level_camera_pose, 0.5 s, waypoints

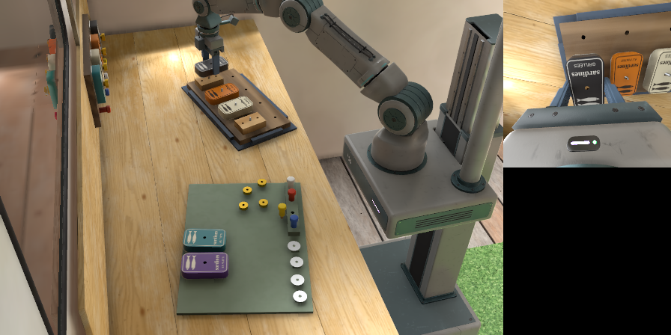R -142 1080 1730, 0 100 0, 51 0 -86, 59. Base. Camera 1174, -1 66 75, 100 1 0
R464770683500600500551500414059 B500500500

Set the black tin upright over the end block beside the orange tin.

R462781681500600500550500413056
